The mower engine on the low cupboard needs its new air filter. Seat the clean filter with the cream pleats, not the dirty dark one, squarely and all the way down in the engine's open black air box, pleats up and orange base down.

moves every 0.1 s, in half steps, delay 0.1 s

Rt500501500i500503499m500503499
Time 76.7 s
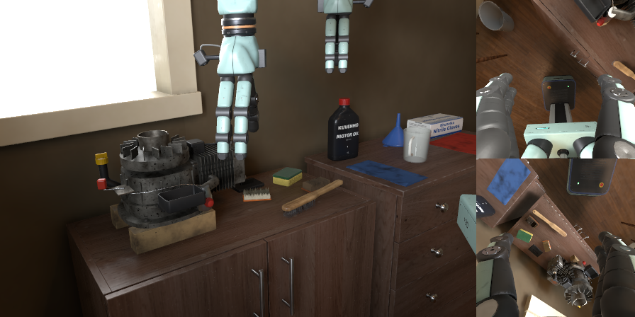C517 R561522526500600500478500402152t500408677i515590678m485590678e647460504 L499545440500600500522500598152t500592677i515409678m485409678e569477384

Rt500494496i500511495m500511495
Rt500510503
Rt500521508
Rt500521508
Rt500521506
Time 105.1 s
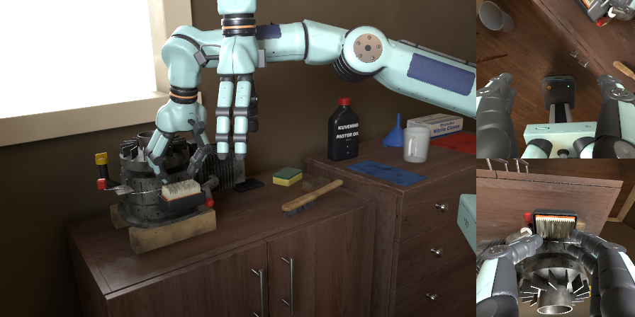C517 R460576481483597517416495446046t500465676i515534678m485534678e561514473 L499545440500600500522500598152t500592677i515409678m485409678e569477384

Ri500496500m500495500
Rt500504499
Rt500501500i500500501m500499500
Rt500501500i500499500m500499500
Rt500505499i500496499m500496499
Rt500500501i500498500m500500501
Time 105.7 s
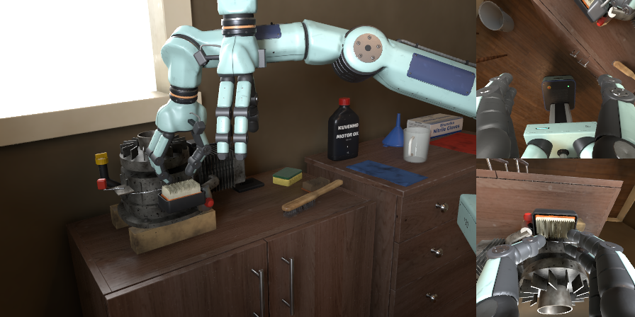C517 R460576481483597517416495446036t500470676i515530678m485528678e561514473 L499545440500600500522500598152t500592677i515409678m485409678e569477384

Rm500501500
Rt500498501
Rt500499500m500501500
R500502500
hold
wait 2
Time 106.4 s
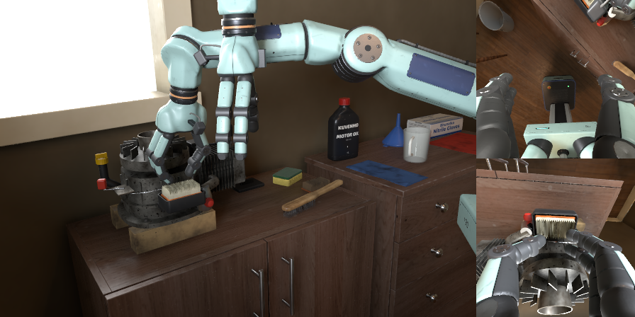C517 R460576481483597517416495446036t500470677i515528678m485529678e561514473 L499545440500600500522500598152t500592677i515409678m485409678e569477384

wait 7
R500500500
R500502500
R500508500
R500512500
R500518500
R500520500
R501524502
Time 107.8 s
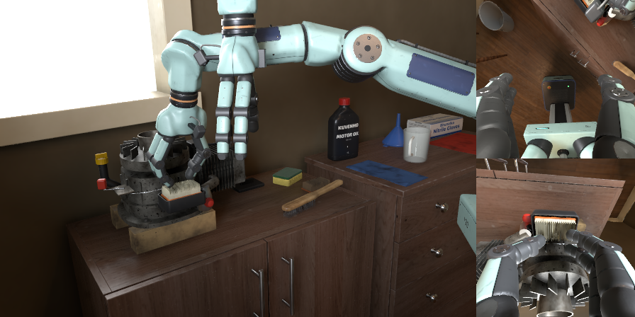C517 R460578481483597517416495446036t500470677i515528678m485529678e561514474 L499545440500600500522500598152t500592677i515409678m485409678e569477384

R500530503i500501500
R498532504
R498530504
R500528503
R498530501i500501501
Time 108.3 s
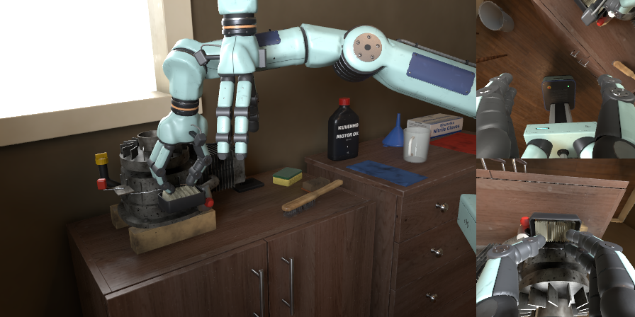C517 R460582481482597517416494446036t500470676i515528677m485529678e561514475 L500545440500600500522500598152t500592677i515409678m485409678e569477385

R500528500
hold
hold
Rt500498501
Rt500497501
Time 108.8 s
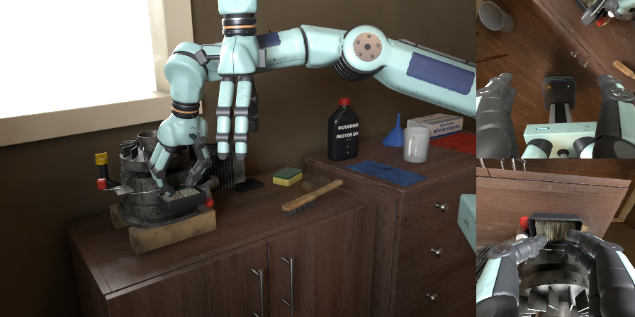C517 R460584481482597517416494446035t500472676i515529678m485529678e561514475 L500545440500600500522500598152t500592677i515409678m485409678e569477385

R502514499t500493501i500503501m500503500
R502504499
R498496501t500492501
R495488506t500494501i500504501
R494490509t500498501i500502500
R496504508t500502500i500500499
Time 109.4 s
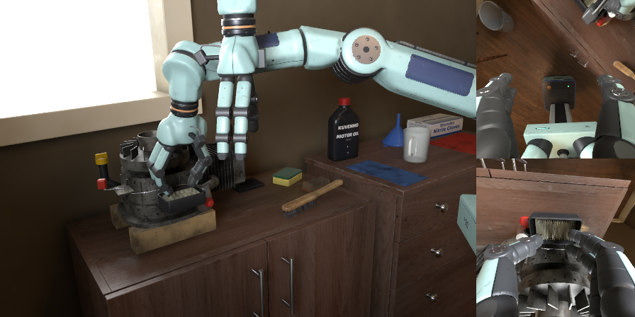C517 R460582482483597517416495446046t500464677i515533679m485532678e560516474 L499545440500600500522500598152t500592677i515409678m485409678e569477384

R498518507
R498524504i500499500
R500522500t500502500
hold
R497522500500500500500
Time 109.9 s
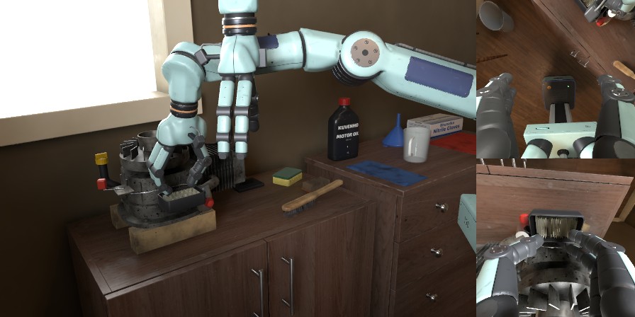C517 R459584483483597518416495446044t500466676i515533678m485532678e560516475 L500545440500600500522500598152t500592677i515409678m485409678e569477385

Rt500502500i500498500
hold
R497520500t500499500i500501500m500503500
R499512498t500495500i500505500m500506500
R501498494t500490500i500510500m500509500
R507472490t500485501i500515501m500510500
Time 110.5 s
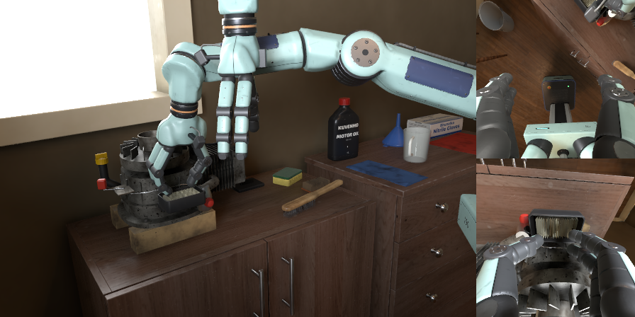C517 R459584483483597518416495446047t500465676i515534677m485536678e560516475 L500545440500600500522500598152t500592677i515409678m485409678e569477384

R515444486t500484500i500518500m500511500
R531430482t500492500i500508500
R547438475t500498500i500502500e541420512
R553446474t500501500i500498500e546422515
R553450474e546430511
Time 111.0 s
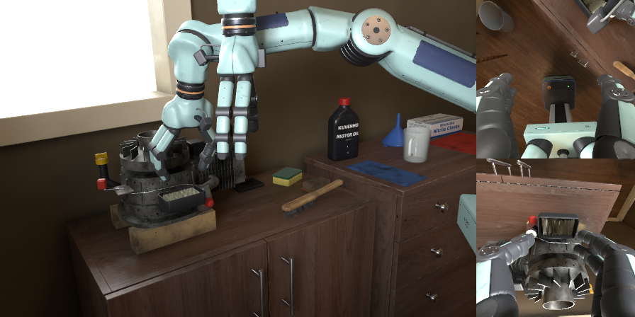C517 R465572479482597518416494446077t500449676i515550678m485547678e566504475 L499545440500600500522500598152t500592677i515409678m485409678e569477385

R546458478t500501500
R533470483
R518486491
R508496497
hold
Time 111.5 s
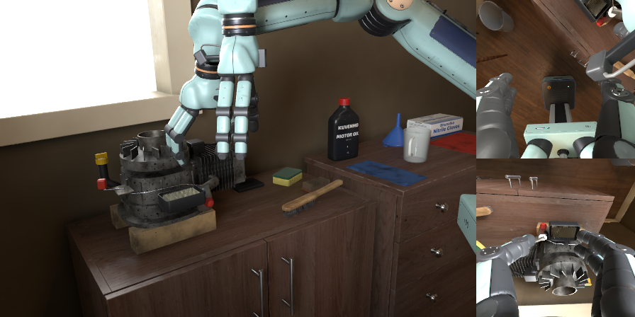C517 R475563474482597518416494446075t500450677i515549678m485548678e575490477 L499545440500600500522500598152t500592677i515409678m485409678e569477385

hold
hold
hold
hold
hold
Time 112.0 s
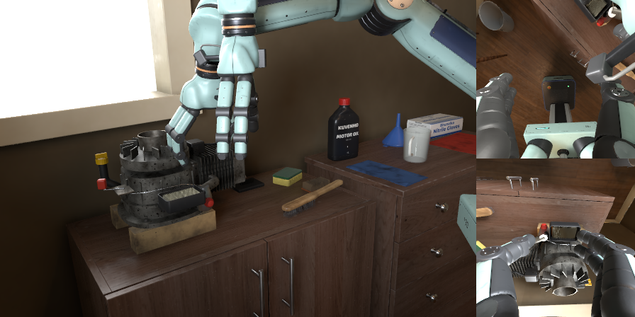C517 R476563474483597518416495446075t500450677i515549678m485548678e575490477 L499545440500600500522500598152t500592677i515409678m485409678e569477384

hold
hold
hold
hold
hold
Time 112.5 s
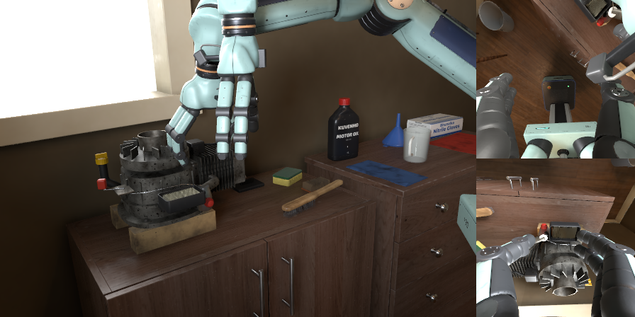C517 R476563474483597518416495446075t500450677i515549678m485548678e575490477 L499545440500600500522500598152t500592677i515409678m485409678e569477384

done
